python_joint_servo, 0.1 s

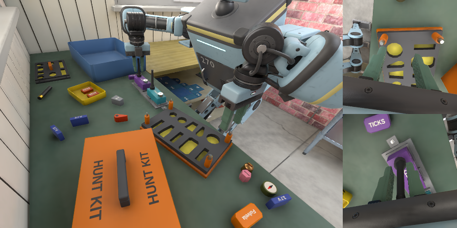R joints 121 54 -80 127 95 -97 -2, 416 -222 87, 0 0 -100, -96 27 1, 22. L joints 118 72 -66 130 102 -106 -31, 385 323 136, 0 0 -100, 100 0 0, 45. Torso joints 321. Base. Camera 726 498 419, -47 -63 -62, -83 55 7
right.servo_j([2.117, 0.945, -1.400, 2.209, 1.654, -1.697, -0.028])
right.gripper.move(0.022)
left.servo_j([2.064, 1.253, -1.159, 2.262, 1.772, -1.850, -0.538])
left.gripper.move(0.045)
torso.move(0.321)
base.move(0.000, 0.000, 0.000)

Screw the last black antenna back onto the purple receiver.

right.servo_j([2.120, 0.946, -1.400, 2.212, 1.652, -1.698, -0.475])
left.servo_j([2.066, 1.252, -1.158, 2.261, 1.774, -1.853, -0.537])
torso.move(0.320)
